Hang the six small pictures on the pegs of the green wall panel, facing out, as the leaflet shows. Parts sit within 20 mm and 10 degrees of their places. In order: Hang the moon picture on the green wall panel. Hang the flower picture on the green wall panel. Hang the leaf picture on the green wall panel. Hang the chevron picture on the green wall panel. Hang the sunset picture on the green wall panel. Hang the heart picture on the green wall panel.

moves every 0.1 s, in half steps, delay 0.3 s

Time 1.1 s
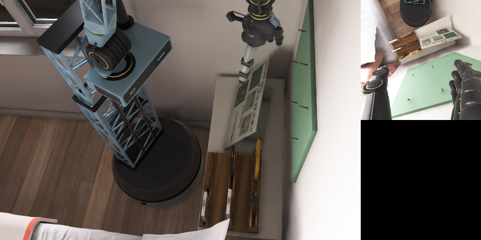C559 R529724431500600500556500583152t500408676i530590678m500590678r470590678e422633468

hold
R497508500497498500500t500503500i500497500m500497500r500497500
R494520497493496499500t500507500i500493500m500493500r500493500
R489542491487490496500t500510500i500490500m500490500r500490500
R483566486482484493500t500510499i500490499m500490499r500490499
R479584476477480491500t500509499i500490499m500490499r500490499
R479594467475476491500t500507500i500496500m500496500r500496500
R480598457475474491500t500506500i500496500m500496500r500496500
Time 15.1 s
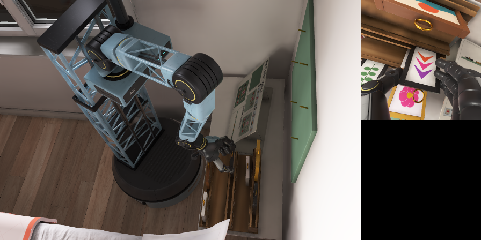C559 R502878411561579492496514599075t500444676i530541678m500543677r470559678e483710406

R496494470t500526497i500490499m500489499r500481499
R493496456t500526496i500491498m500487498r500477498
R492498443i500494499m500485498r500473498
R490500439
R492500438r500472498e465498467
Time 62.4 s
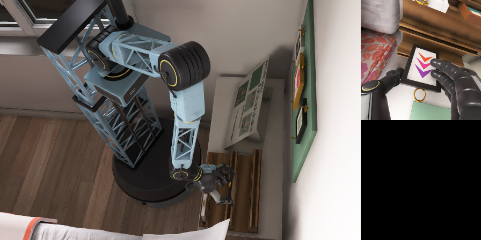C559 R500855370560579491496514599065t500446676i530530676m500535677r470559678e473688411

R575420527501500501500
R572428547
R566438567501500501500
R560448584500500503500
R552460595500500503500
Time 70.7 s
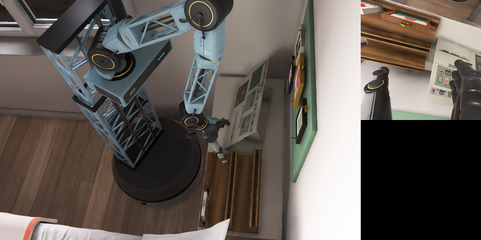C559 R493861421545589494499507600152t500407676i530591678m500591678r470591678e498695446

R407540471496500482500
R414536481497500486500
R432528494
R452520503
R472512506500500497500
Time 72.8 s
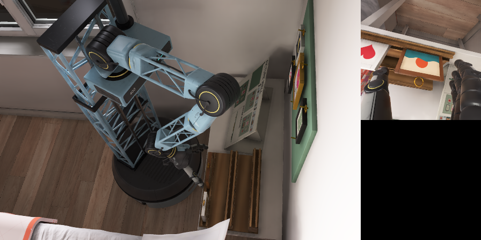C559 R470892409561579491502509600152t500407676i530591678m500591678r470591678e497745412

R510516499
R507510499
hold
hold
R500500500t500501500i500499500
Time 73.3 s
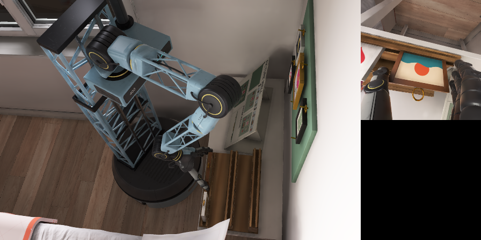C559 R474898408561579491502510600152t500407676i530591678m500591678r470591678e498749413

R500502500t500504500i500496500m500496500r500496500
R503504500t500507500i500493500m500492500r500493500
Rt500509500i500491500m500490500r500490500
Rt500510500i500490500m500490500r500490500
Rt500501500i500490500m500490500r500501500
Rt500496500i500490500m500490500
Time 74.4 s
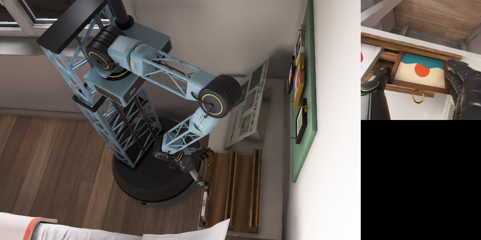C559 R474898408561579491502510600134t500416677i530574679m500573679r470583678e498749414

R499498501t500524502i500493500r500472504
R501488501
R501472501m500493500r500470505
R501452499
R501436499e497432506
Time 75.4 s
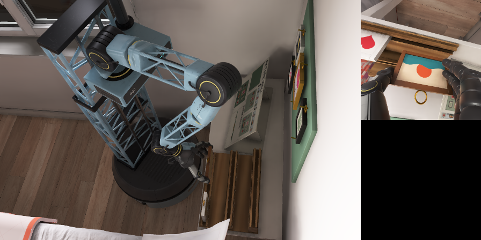C559 R476879408561579491502510600120t500423677i530561680m500566679r470587676e498728417

R547410496
R552412496500500503500
R557412500500500503500
R564412507500500503500t500521503m500495501r500467506
R568414512500500503500
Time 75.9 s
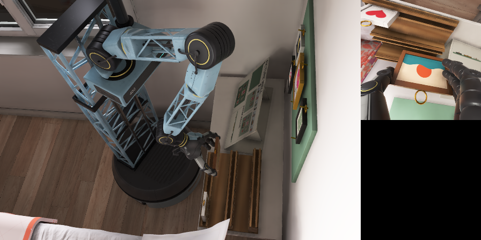C559 R487855407559580491502509600120t500423677i530561680m500566679r470587676e492695431

R575420519501500504500
R579426526501500504500
R583434533500500503500
R588444540500500503500
R590458548500500503500m500496500r500466506
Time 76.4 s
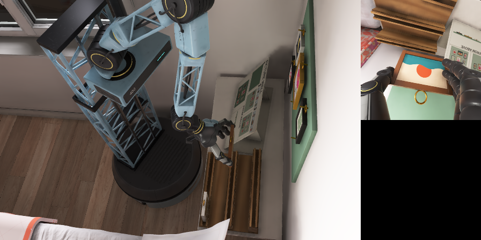C559 R505833410557582492502509600120t500422677i530561680m500566680r470587676e479667451

R592470556500500503500
R590482563
R589490564501500501500
R580498561501500501500
R570502557
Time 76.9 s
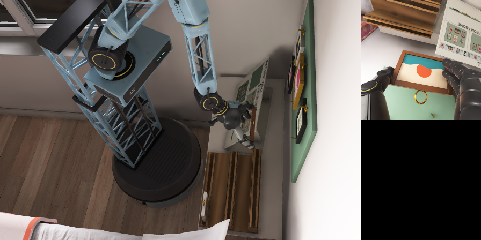C559 R529823423555583492501509600120t500422677i530561680m500566679r470587676e473658466

R555504544t500520503r500465506
R538502533
R523500517
R513500510
hold
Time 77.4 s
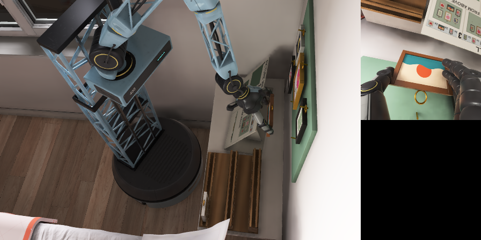C559 R546824436554584492501508600120t500422677i530561680m500566679r470587676e476660474

hold
R499498499
Rr500464506
hold
R504492499
R513482496
R525466492500498500500
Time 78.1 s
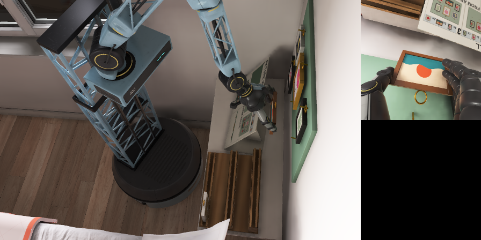C559 R547824437554584492501508600120t500422677i530561680m500565679r470587676e477660475

R540452489500496500500
R544452487500496497500
R537468489r500463506
R533486493
R530496496
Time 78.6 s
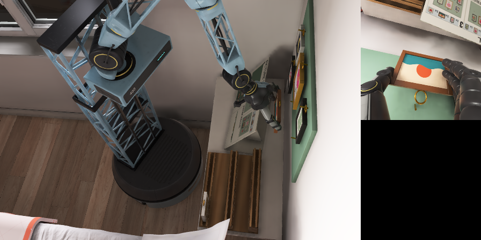C559 R554816435554584493500509600120t500422677i530561680m500565679r470587676e471656469

R524504496
R518510496
R513512499
R506510500
R503504500
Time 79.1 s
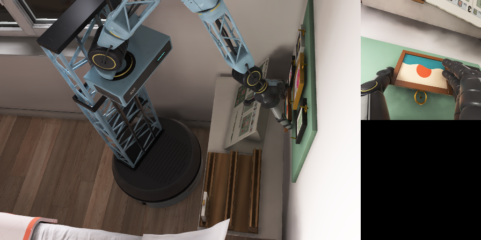C559 R562814434555583493499508600120t500422677i530561680m500565679r470587676e472657465

hold
Rt500519503r500462506
hold
Rt500518503r500469506
R500500500t500509502m500499500r500483504
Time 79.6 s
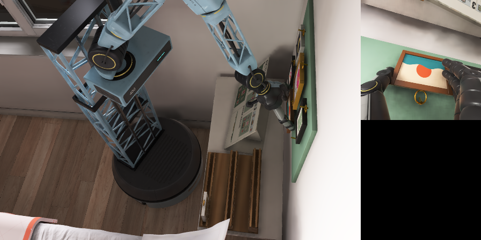C559 R563816434555583493499508600120t500422677i530561680m500565679r470586676e474659466

Rt500501500m500501500r500501500
R501500499t500500501i500501500
Rt500500501m500502500
Rt500499500i500502500m500502500r500499500
R500500500t500499500i500503500m500503500r500500501
Rt500495499i500507500m500507500r500502501
Rt500491498i500516499m500514499r500502502
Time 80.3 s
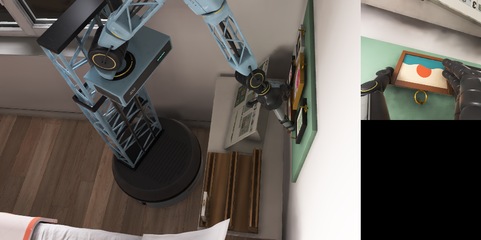C559 R563816433555583493499508600123t500420677i530561680m500566679r470590675e474659466

Rt500489498i500521498m500516499r500501502
Rt500490499i500519498m500512500
Rt500494500i500513499m500507500r500498501
Rt500500502m500506500
R497500500t500502501m500504499
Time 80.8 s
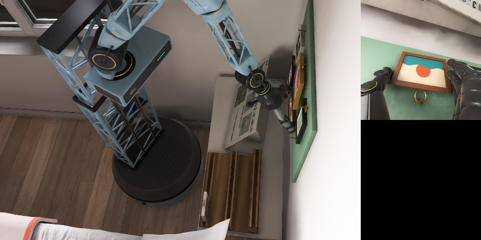C559 R563816433555583493499508600149t500411675i530581679m500583679r470593677e474659466

R493500501t500503501
R483500503t500501500
R470500504t500498499i500500499
R449500505
R431504504
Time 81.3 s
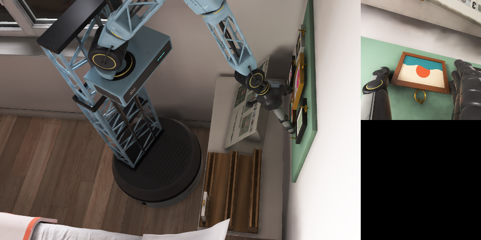C559 R562816434555583493499508600152t500410677i530590679m500590678r470591678e474658467

R410514494i500501500
R400524476
R400534459
R404542446
R410548440499498499500
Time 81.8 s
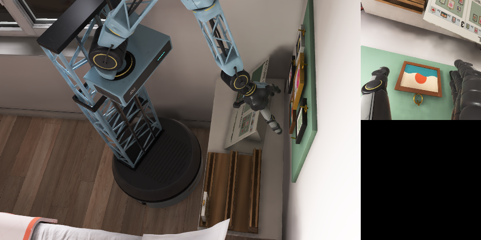C559 R545818434555583493499508600152t500408676i530591678m500590678r470591678e471656470

R414550436
R418550435499500499500e537548449
R417550433499500499500
R417550433499500499500
R418550432497500497500
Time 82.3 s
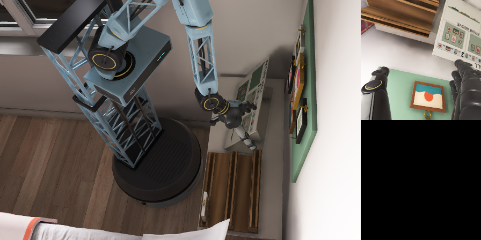C559 R521829419556582493498509600152t500408676i530591678m500590678r470591678e478664459

R417550433
R417550433499500499500
R417548433499498496500
R417550433
R417550433
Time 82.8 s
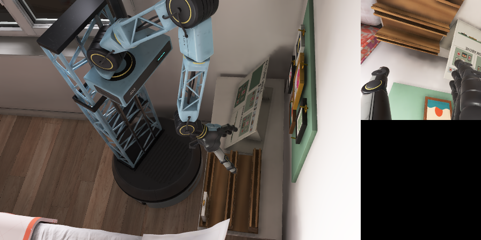C559 R499843402558581492498511599152t500408676i530591678m500590678r470591678e485680438

R418550435499500499500
R417550436497500497500
R417552433
R418552435
R422552439
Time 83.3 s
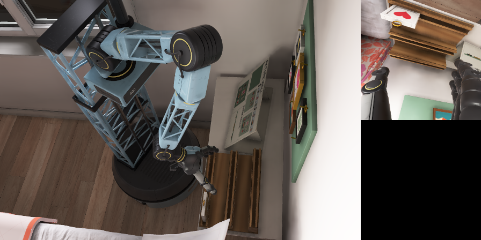C559 R478856385560580492498512599152t500408676i530591678m500590678r470591678e482699413

R427552446499500499500
R439548456e472566443
R456538470
R475528483
R487518493
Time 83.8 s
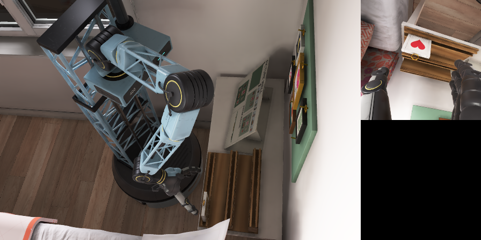C559 R457869369561579492498513599152t500408676i530591678m500590678r470591678e473718392

R494510497
hold
hold
R506510500t500501500i500499500m500499500r500499500
R514522497t500504500i500495500m500495500r500495500
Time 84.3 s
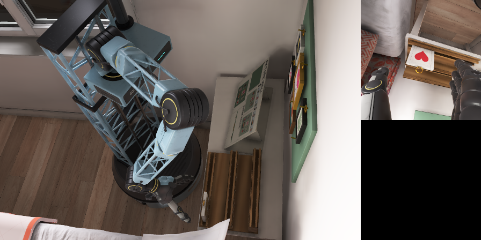C559 R452875366561579491498513599152t500408676i530591678m500590678r470591678e471724389

R525540494t500508500i500492500m500492500r500492500
R533554493t500510500i500491500m500491500r500490500
R537564492t500510500i500491500m500490500r500490500
R538562493t500509500i500490500m500490500r500490500
R533550496t500507500i500496500m500496500r500496500
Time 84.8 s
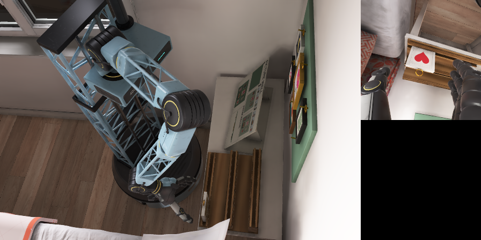C559 R456881365561579491498513599146t500414676i530584679m500583678r470583678e473730389

R524538499i500497500m500497500r500496500
R517528497t500497500i500499500r500498500
R513522499t500505502i500494501m500493501r500493501
R508514497500500500500t500500499i500499499m500499500r500499500
R504508499t500502499i500502499
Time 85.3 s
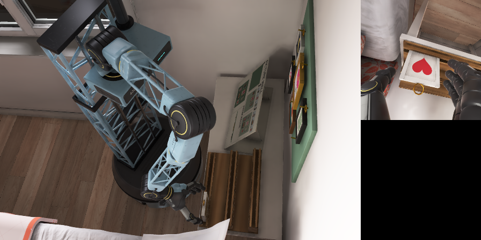C559 R464895364561579491498513599125t500425677i530574679m500573678r470573678e476740389

Rt500508500i500498500m500497500r500497500
Rt500500499i500499500m500501500r500501500
Rt500499500i500499500
hold
R501498501t500501500i500499500m500499500r500499500
